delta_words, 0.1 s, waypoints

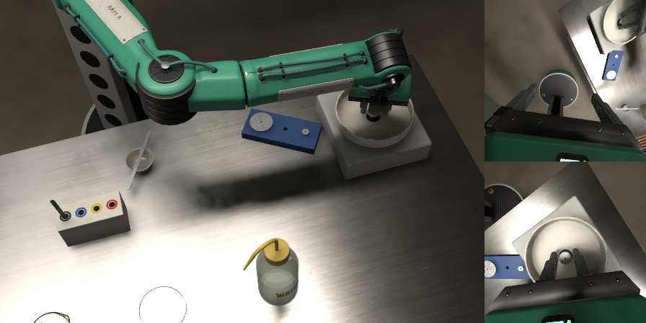R 205 1007 788, 5 97 25, 98 0 -18, 32. L 82 780 1042, 0 100 0, -42 0 -91, 110. Camera 1097, -5 83 55, 100 6 0

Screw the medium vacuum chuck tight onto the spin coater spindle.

R left 1 up 1 near 1 ccw 52 L left 1 tipaway 0
